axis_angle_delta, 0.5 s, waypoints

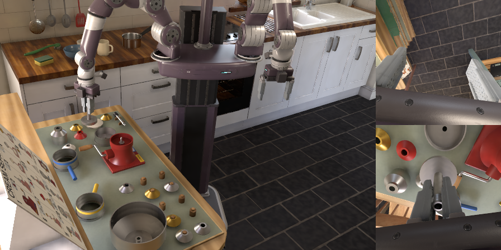R 211 -522 198, 0 -2 -100, 57 82 -2, 16. L 405 197 363, 0 0 -100, 0 100 0, 94. Base. Camera 1621 -333 1012, -83 14 -53, 13 99 6

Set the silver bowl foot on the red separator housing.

right position: 8.3 11.2 0.5; rotation: 0.69 -0.40 0.60 1.3; gripper: 1.1
left position: 0.1 0.0 0.0; rotation: -0.96 -0.27 -0.05 0.1
base: 0.0 0.0 0.0
